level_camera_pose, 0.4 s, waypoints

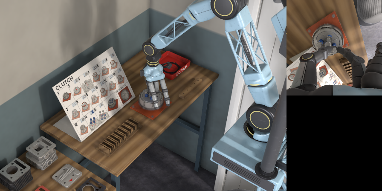R 56 1373 1648, 0 100 0, 38 0 -93, 15, tips 0 -20 176, 30 124 157, 0 18 178, -30 125 157. Base. Camera 1486, 1 65 76, 100 -1 0
R514843662500600500538500407015t500500500i500500500m500500500r500500500 B500500500

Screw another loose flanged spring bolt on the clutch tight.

R514843662499600500535500406000t500506498i500496503m500491498r500496503
